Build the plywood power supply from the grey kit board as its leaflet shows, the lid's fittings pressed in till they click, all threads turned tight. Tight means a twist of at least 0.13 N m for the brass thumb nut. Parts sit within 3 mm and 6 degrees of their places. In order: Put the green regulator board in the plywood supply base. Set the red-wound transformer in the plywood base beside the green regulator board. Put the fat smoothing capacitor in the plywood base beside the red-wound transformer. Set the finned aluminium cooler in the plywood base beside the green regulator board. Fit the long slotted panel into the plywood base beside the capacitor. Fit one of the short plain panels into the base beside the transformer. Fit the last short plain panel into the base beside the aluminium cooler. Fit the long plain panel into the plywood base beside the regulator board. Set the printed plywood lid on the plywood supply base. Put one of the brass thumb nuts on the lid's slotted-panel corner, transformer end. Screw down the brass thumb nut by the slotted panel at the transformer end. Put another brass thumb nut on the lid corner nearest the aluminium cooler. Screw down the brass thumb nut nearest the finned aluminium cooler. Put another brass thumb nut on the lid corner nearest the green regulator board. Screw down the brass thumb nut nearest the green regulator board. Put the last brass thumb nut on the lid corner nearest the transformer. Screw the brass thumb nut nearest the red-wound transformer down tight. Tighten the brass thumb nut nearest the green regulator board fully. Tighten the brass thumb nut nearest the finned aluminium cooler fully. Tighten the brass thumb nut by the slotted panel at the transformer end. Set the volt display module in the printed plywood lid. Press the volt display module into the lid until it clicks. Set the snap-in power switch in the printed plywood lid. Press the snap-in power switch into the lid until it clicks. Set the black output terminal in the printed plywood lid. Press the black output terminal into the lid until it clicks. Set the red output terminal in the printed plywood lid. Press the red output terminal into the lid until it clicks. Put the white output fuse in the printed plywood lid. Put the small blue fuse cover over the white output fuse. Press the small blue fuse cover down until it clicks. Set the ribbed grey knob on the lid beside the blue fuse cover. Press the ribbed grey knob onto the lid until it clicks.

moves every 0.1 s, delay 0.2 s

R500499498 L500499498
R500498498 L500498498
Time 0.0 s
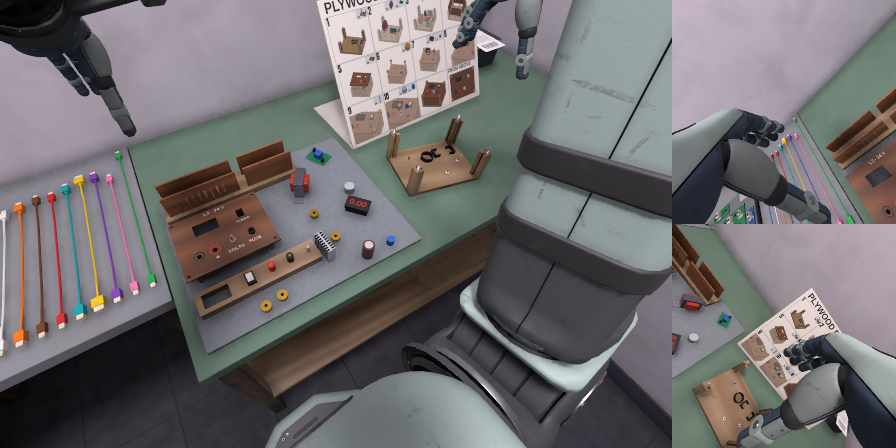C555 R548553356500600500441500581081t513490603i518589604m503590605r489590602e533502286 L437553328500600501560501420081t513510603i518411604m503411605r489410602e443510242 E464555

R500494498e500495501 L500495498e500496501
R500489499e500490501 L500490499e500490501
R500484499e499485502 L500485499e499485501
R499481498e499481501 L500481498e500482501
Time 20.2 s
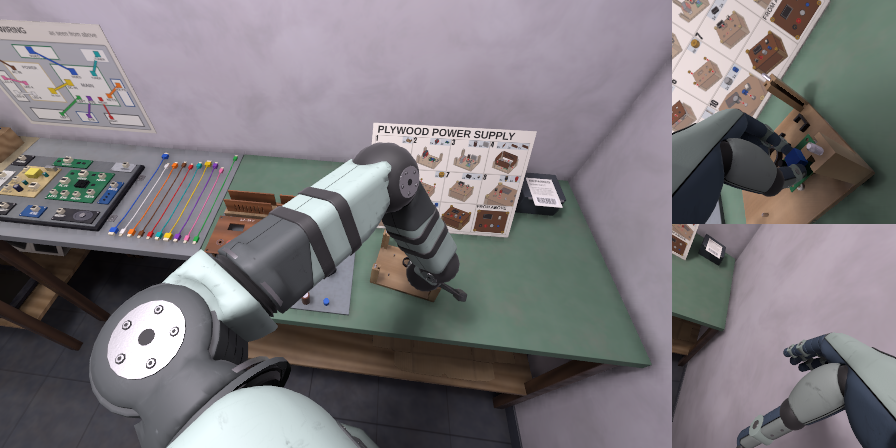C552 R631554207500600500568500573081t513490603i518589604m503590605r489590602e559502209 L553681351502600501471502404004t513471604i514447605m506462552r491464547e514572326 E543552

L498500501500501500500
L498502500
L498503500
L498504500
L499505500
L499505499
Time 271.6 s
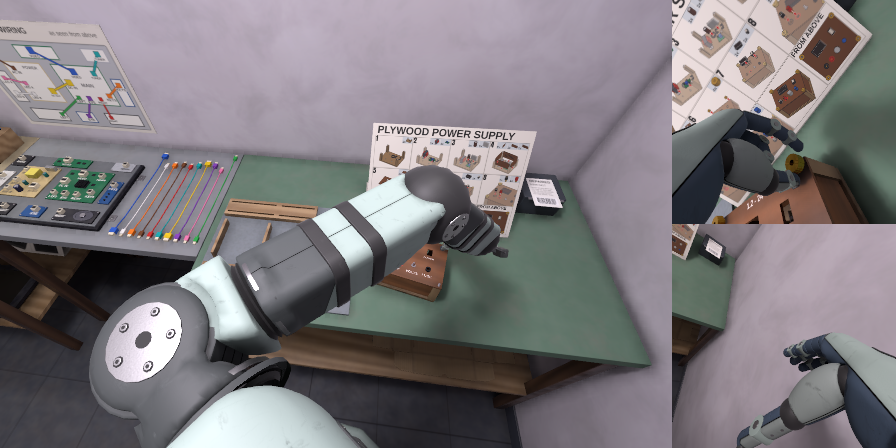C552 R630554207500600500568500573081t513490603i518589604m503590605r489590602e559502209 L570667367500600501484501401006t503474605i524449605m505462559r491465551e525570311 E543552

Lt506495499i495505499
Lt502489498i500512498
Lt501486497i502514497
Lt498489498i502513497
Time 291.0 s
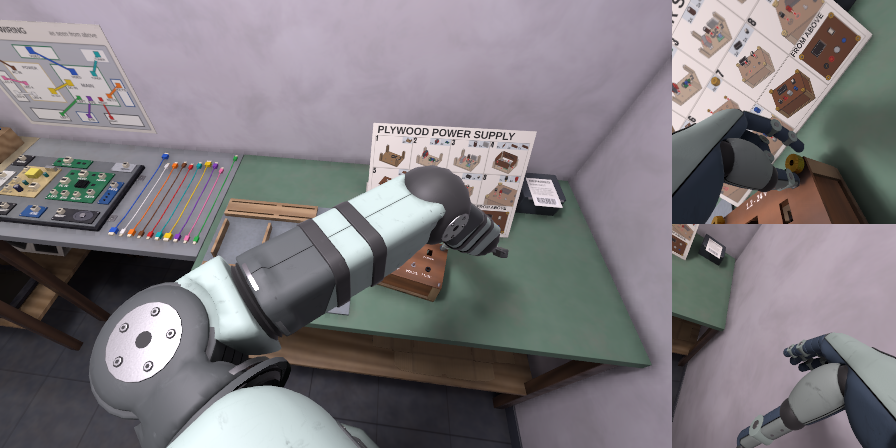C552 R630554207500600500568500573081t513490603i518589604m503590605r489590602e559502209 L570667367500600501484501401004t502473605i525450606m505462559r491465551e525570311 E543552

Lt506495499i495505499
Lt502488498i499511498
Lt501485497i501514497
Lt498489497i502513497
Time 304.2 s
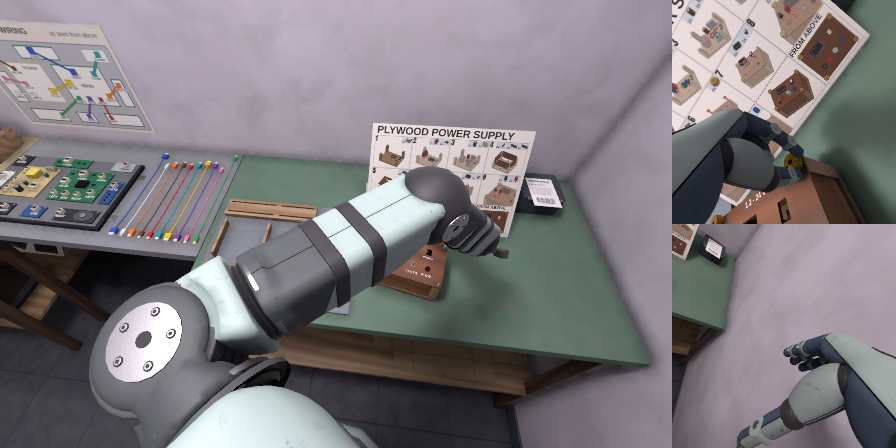C552 R630554207500600500568500573081t513490603i518589604m503590605r489590602e559502209 L570667367500600501484501401000t505471605i522455605m505462559r491465551e525570312 E543552

Lt504505500i497494500
Lt510506500i491494500
Lt512505500i488495500
Lt509501500i491499500
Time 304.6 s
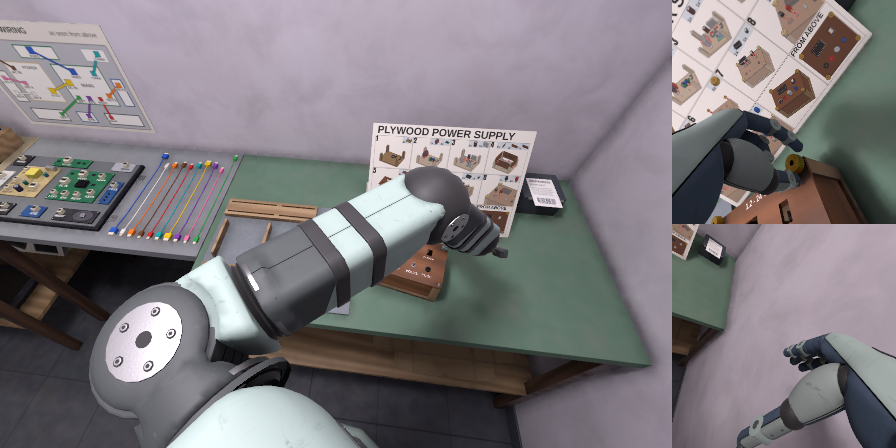C552 R630554207500600500568500573081t513490603i518589604m503590605r489590602e559502209 L570668367500600501484501401006t503474605i523448606m505462559r491465551e525570311 E543552

Lt505494499i496506499
Lt502488497i500513497
Lt501486497i502515497
Lt498489497i502513496
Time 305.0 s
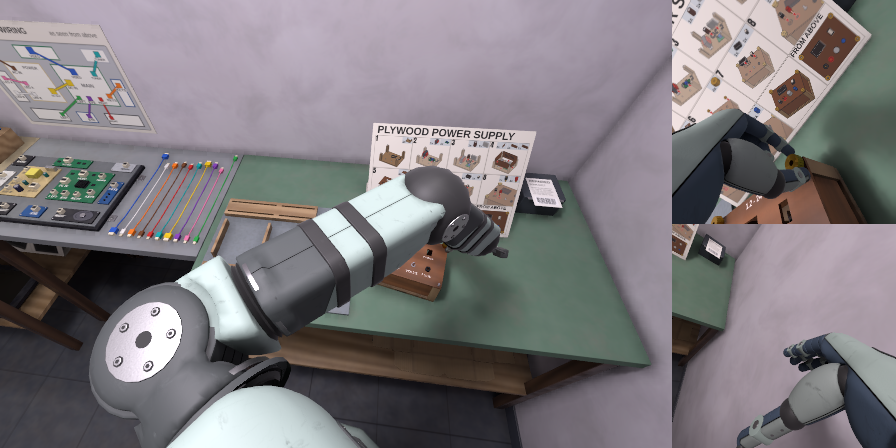C552 R630554207500600500568500573081t513490603i518589604m503590605r489590602e559502209 L570667367500600501484501401007t514474605i513447606m505462559r491465551e525570312 E543552

Li503512496
Lt497489497i503512496
Lt497488497i503512496
Lt498487497i503513496
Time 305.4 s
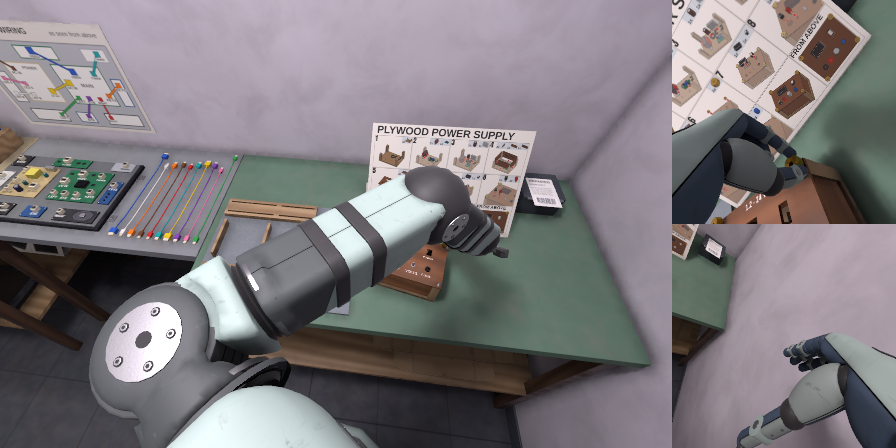C552 R630554207500600500568500573081t513490603i518589604m503590605r489590602e559502209 L570667367500600501484501401004t513472605i514450606m505462559r491465551e525570311 E543552

hold
Lt499486497i501513496
hold
Li498511496
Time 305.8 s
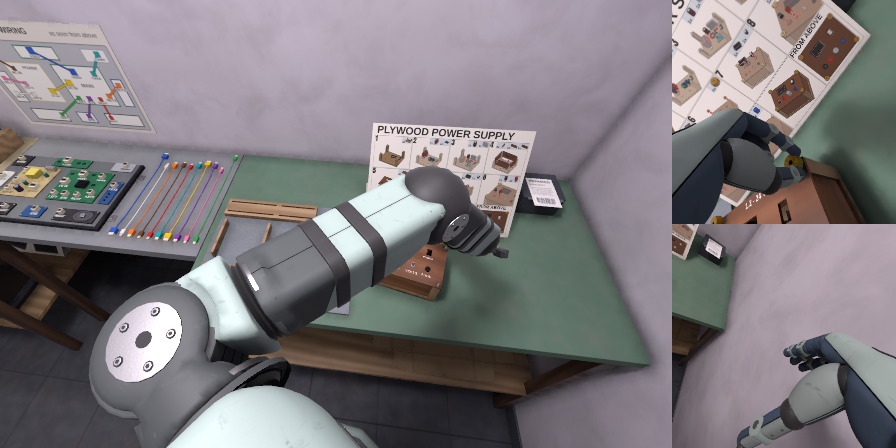C552 R630554207500600500568500573081t513490603i518589604m503590605r489590602e559502209 L570667367500600501484501401002t509471605i519452606m505462559r491465551e525570312 E543552

Lt495499500i503499500
Lt494501500i506497500
Lt495502499i505496500
Lt501504499i500494500
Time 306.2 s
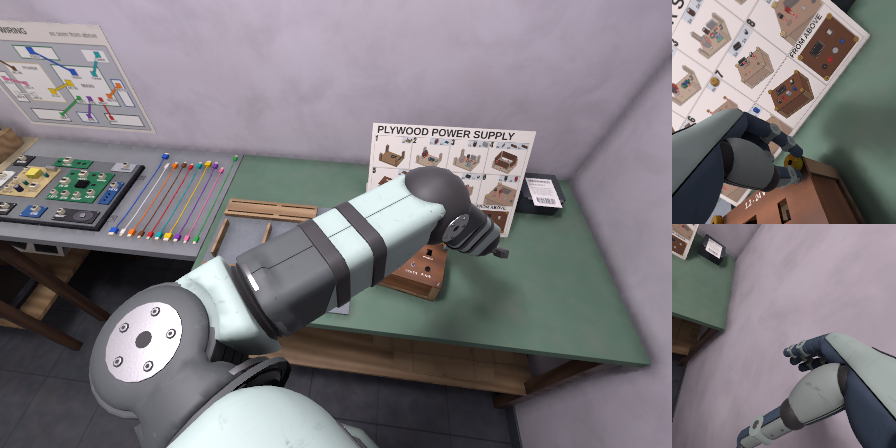C552 R630554207500600500568500573081t513490603i518589604m503590605r489590602e559502209 L570667367500600501484501401001t504471605i522454605m505462559r491465551e525570312 E543552

Lt508506499i493493500
Lt512506500i489494500
Lt511503500i490498500
Lt506497500i494504500
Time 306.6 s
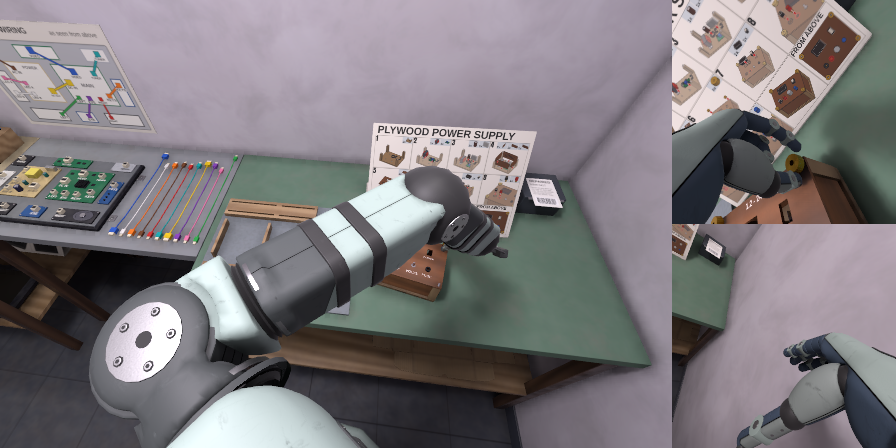C552 R630554207500600500568500573081t513490603i518589604m503590605r489590602e559502209 L570668367500600501484501401008t506475604i521447605m505462559r491465551e525570311 E543552

Lt503490498i499510498
Lt501486497i501514497
Lt498489497i502513496
Lt497490497
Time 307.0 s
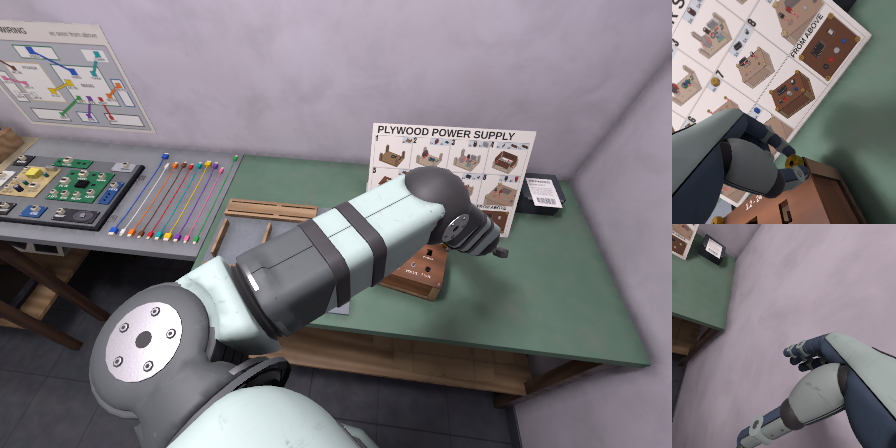C552 R630554207500600500568500573081t513490603i518589604m503590605r489590602e559502209 L570667367500600501484501401005t514473604i513448605m505462559r491465551e525570312 E543552

Lt497489497i502512496
Li503512496
Lt498488497
Lt498487497i503513496
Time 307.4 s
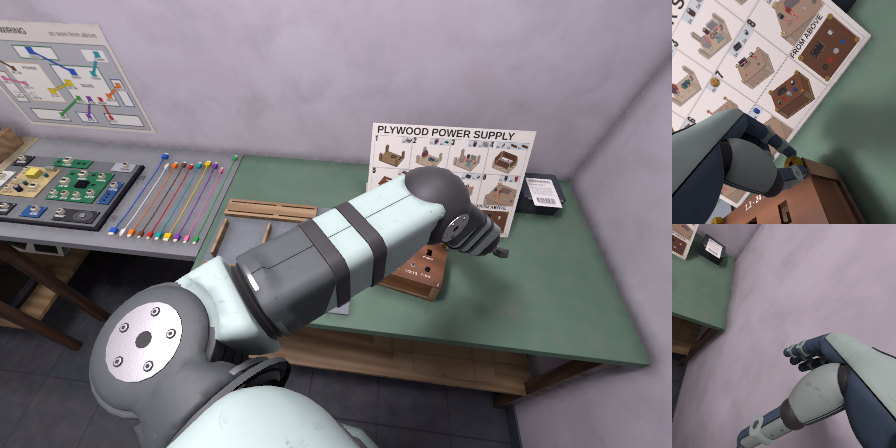C552 R630554207500600500568500573081t513490603i518589604m503590605r489590602e559502209 L570667367500600501484501401004t513472604i514449606m505462559r491465551e525570312 E543552

Li502513496
Lt499486497i501513496
hold
Lt502490499i499508498
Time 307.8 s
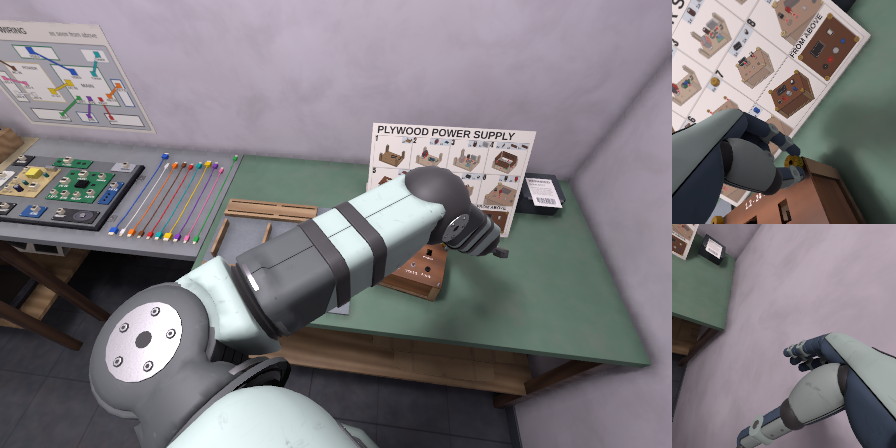C552 R630554207500600500568500573081t513490603i518589604m503590605r489590602e559502209 L570667367500600501484501401002t509471605i519452606m505462559r491465551e525570312 E543552

Lt499495499i502503499
Lt495500500i505498500
Lt494502499i505496500
Lt498504499i501493500
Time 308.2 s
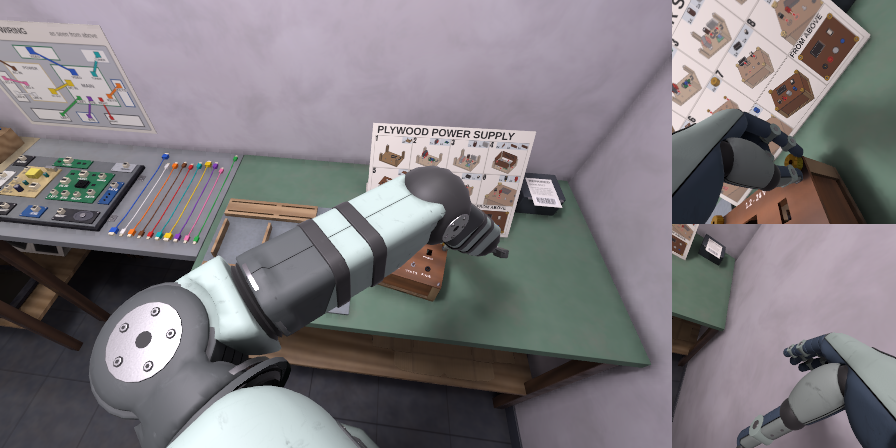C552 R630554207500600500568500573081t513490603i518589604m503590605r489590602e559502209 L570667367500600501484501401000t506471605i522455605m505462559r491465551e525570312 E543552

Lt504506499i495493500
Lt509506500i490494500
Lt510504500i490496500
Lt500499500i500500501m500500501
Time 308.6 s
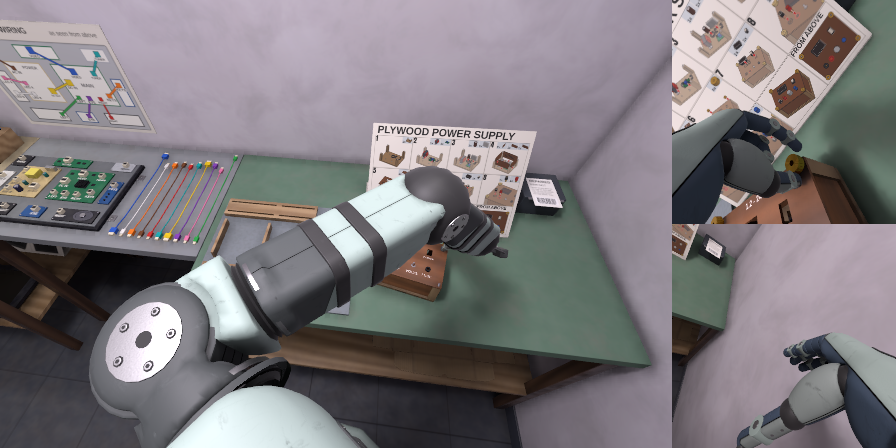C552 R631554207500600500568500573081t513490603i518589604m503590605r489590602e559502209 L570668367500600501484501401008t505475604i522447605m505462559r491465551e525570311 E543552

Lt503500500i497499500m500501503r500501503
Lr500501504
Lt503496500i495502499
Lt502494500i498505500
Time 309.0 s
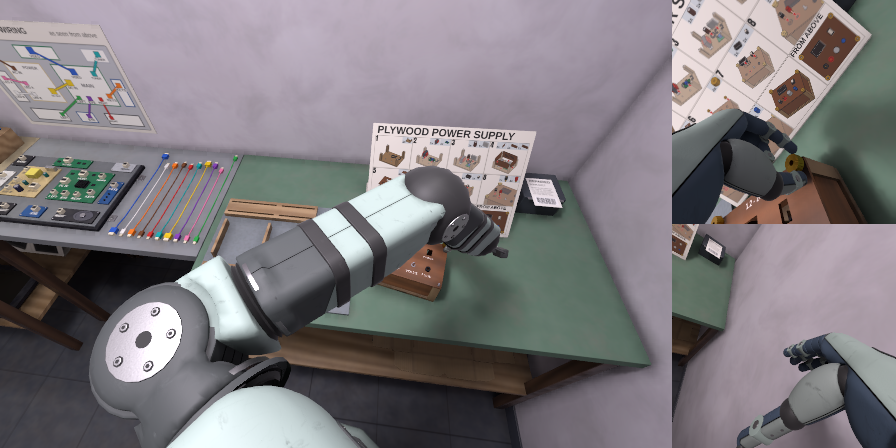C552 R630554207500600500568500573081t513490603i518589604m503590605r489590602e559502209 L570667367500600501484501401010t510477605i516445606m505463561r491466553e525570312 E543552

hold
Lt500499500i500505500
Lt500496498i500504498
Lt501491497i501508497m500500498r500500498
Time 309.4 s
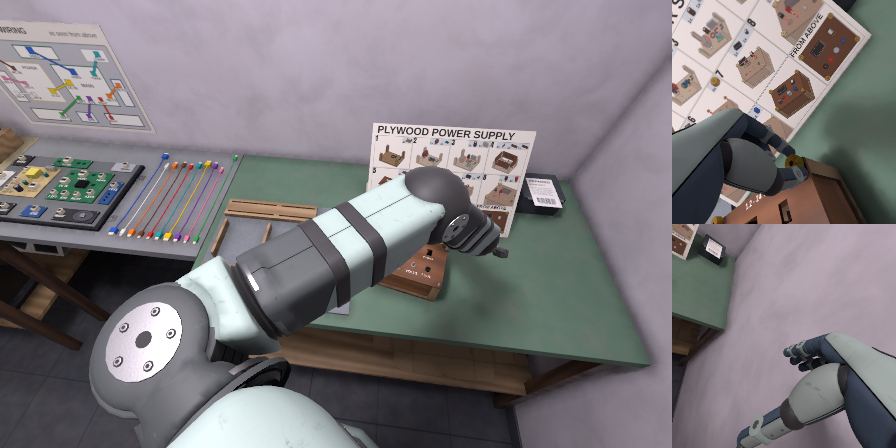C552 R630554207500600500568500573081t513490603i518589604m503590605r489590602e559502209 L570667367500600501484501401006t513474605i513447606m505463562r491466555e525570312 E543552

L498500500500501500500t501490497i502509497m500500497
L498499499500507500500r500500497
L498499499500515500500i501509497m500500497
L498499500500525500500t500491497r500500498
L498499500500532499500m500500497r500500498
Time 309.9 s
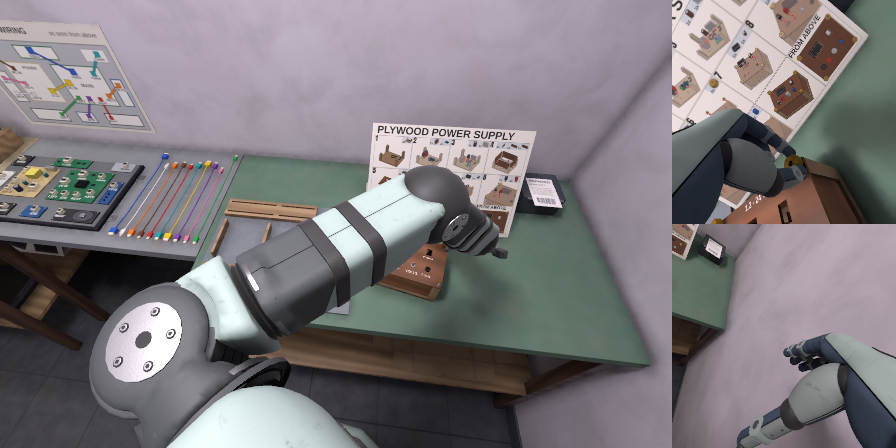C552 R630554207500600500568500573081t513490603i518589604m503590605r489590602e559502209 L570668367500600501480501402004t513472604i514448605m505463559r491466553e525569312 E543552

L497499500500534499500r500500498
L497499500500535499500t500490497m500500498r500500498
L498499500500536500500i502510497m500500498r500500498
L498499500500536500500
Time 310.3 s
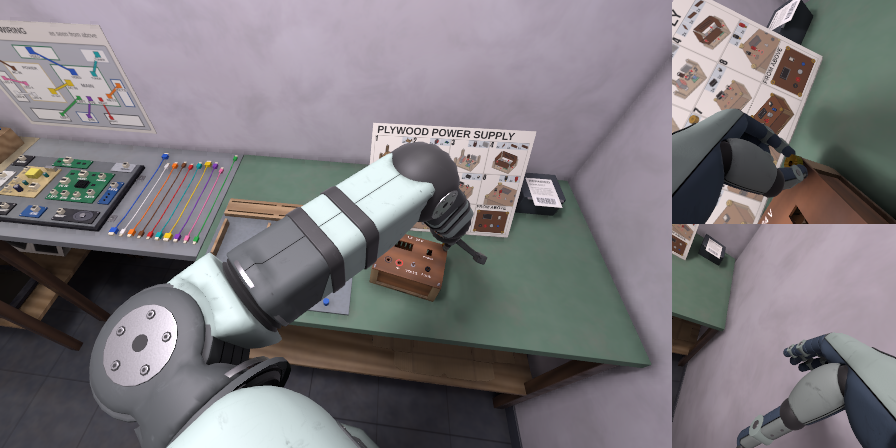C552 R630554207500600500568500573081t513490603i518589604m503590605r489590602e559502209 L569668367501600501441501419004t513472604i513448605m505463556r491466551e521565317 E543552

L498499500499537499500m500500498r500499498
L498499501499536499500
L499499501500536499500
L499499501500535499500
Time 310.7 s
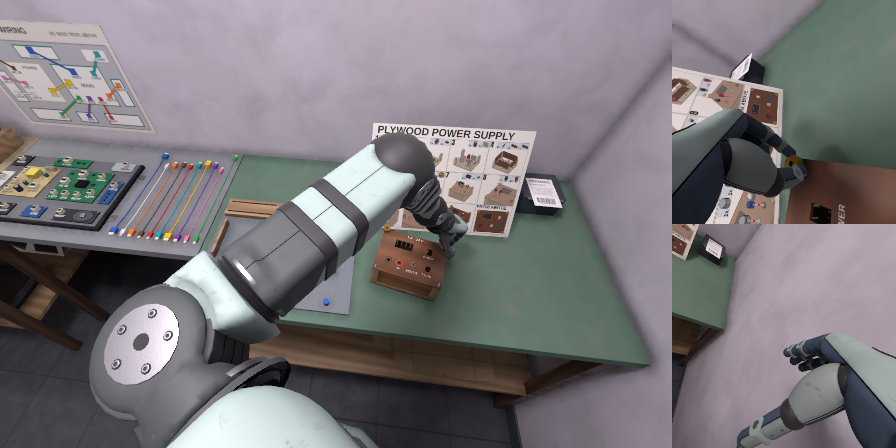C552 R631554207500600500568500573081t513490603i518589604m503590605r489590602e559502209 L569668367501600500409501459004t513472604i514449605m505463554r491466549e516567323 E543552

L499499501500528500500t499490497i501509497m500499499r500499499
L498498501500521500500
L498498500500511500500
hold
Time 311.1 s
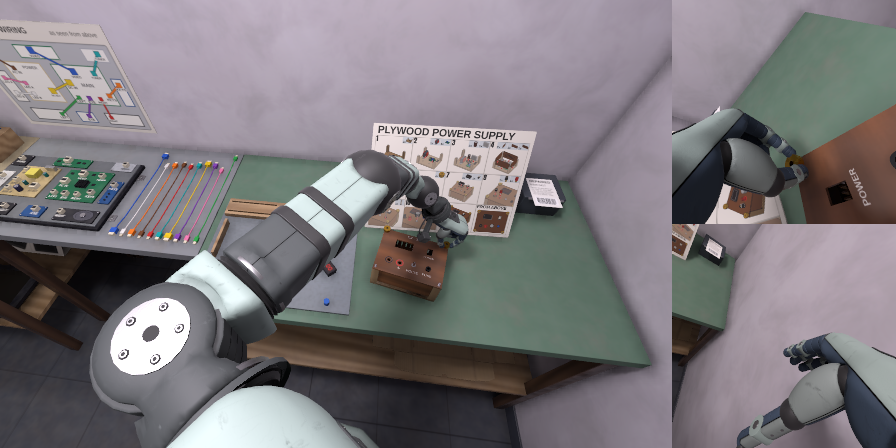C552 R631554207500600500568500573081t513490603i518589604m503590605r489590602e559502209 L569668367501600500400501506004t514473604i514449605m505462553r491465548e509580329 E543552

hold
hold
L499499500t499495499i501505499
Lt501500500i500501500
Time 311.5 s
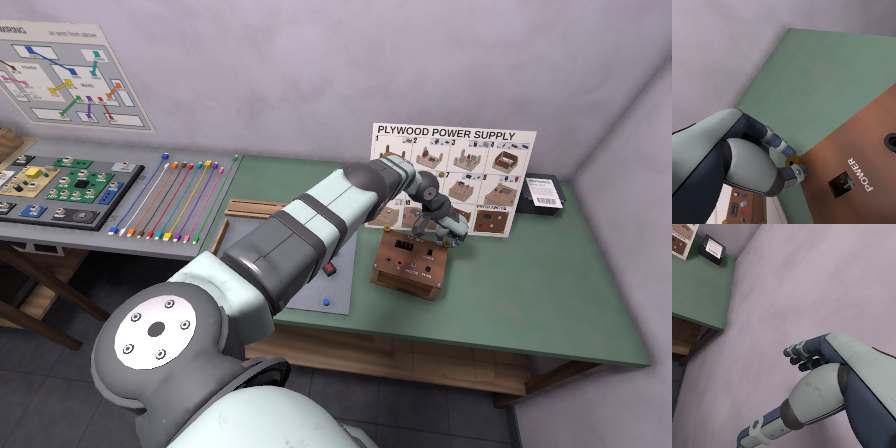C552 R631554207500600500568500573081t513490603i518589604m503590605r489590602e559502209 L569668367501600500401501516005t514473604i513449605m505462553r491464547e506585330 E543552

Lt500501500i500499500
hold
Lt499501500i500499500
Li500499500
Lt499505500i500495500
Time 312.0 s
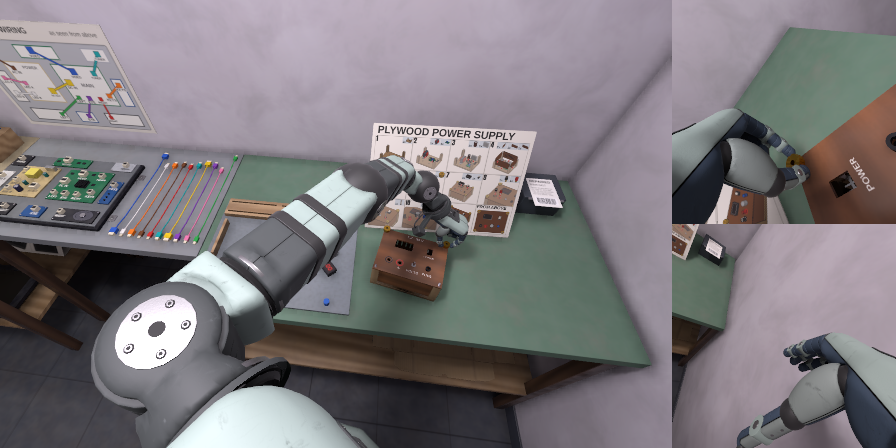C552 R631554207500600500568500573081t513490603i518589604m503590605r489590602e559502209 L569668367501600500401501516008t515475605i513447605m505462553r491464547e506585331 E543552

Lt498507500i499494500m500499503r500501504
Lm500502506
Lt498503500m500501505r500501504
Lt499500500m500500504r500501505
Lm500500502
